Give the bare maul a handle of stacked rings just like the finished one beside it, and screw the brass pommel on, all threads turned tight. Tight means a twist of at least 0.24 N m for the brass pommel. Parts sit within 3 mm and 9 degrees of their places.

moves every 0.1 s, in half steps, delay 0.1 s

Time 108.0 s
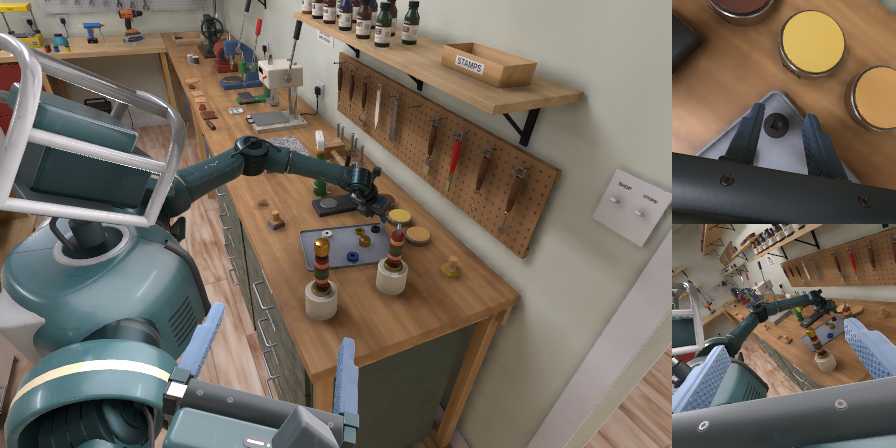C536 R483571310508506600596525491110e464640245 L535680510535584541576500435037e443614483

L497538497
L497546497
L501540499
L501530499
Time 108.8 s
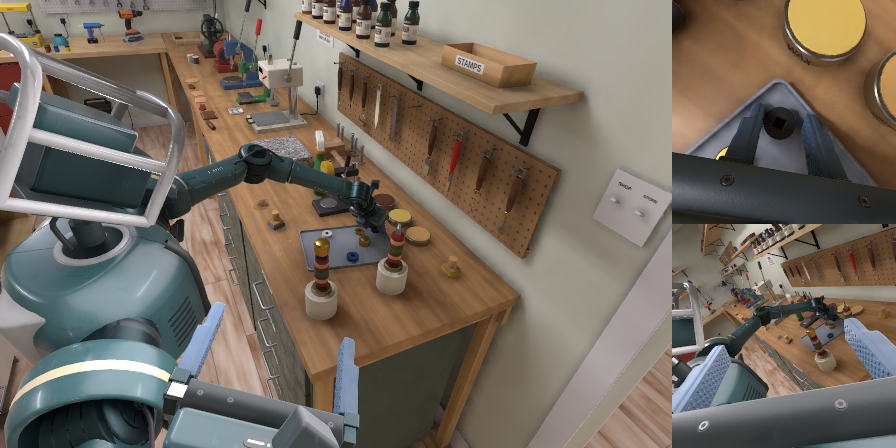C536 R484571310508506600596525491110e464640245 L534691510535584542576501435037e444619482

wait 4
L500500500500500500495
hold
hold
L499474499
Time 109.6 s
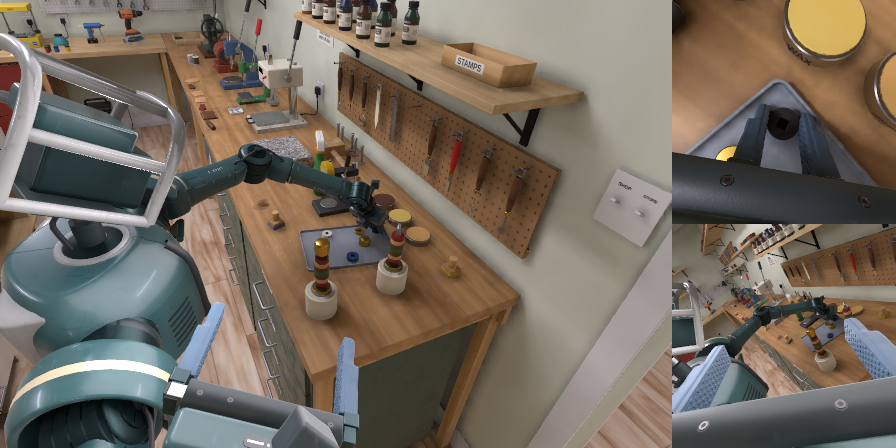C536 R484571310508506600596525491110e464640245 L534691510535584542576500435028e444619482

L497450491e487466510
L492434466499504499500
L484432437500508500500
L482434423500510500500
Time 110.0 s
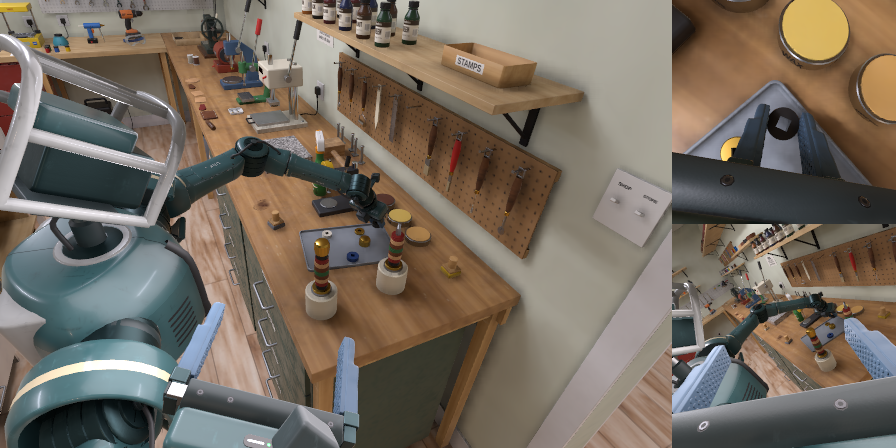C536 R484571310508506600596525491110e464640245 L534682507536584541575500434028e442614484

L481438419499510501500
L481438416500510503500
L481440416501510501500
L482438415500510500500
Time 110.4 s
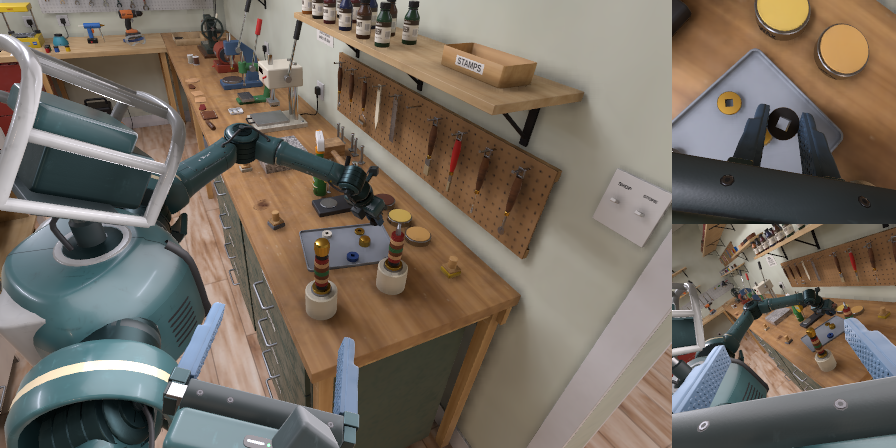C536 R484571310508506600596525491110e464640245 L530669490539584538570500429028e437607487

L482438415499510501500e496464496
L483438416499510501500e504464490
L488440415500510500500e509464486
L495440414500510500500
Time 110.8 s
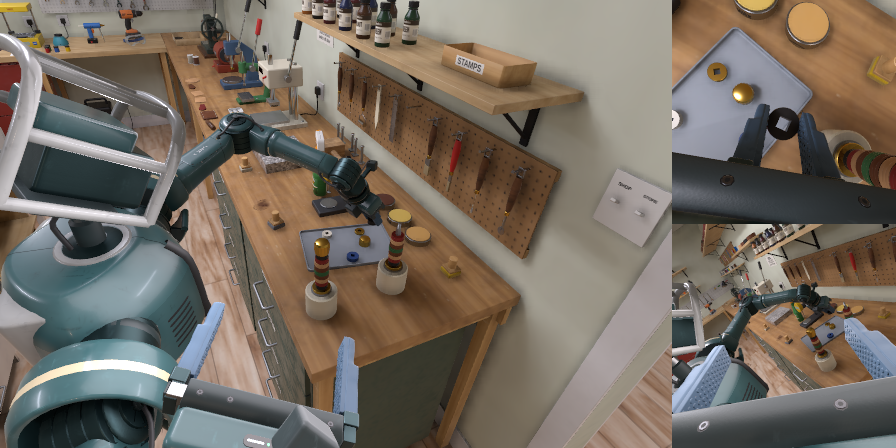C536 R483571310508506600596525491110e464640245 L526655472541584535565500424028e436600486

L503438414500510500500
L517440417500510500500
L529444420500510500500
L534456437499510501500
